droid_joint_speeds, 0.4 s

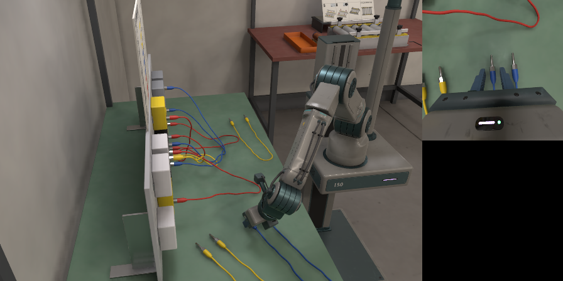R joints 42 44 0 87 -34 69 134, 373 -438 22, -53 -23 -82, -38 92 -1, 32. Torso joints 415. Base. Camera 1192 -649 821, -85 10 -52, 13 99 -2

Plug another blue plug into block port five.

[0.00, 0.04, -0.01, 0.00, 0.00, -0.04, 0.01, 0.71, 0.000, 0.000, 0.000, 0.000]
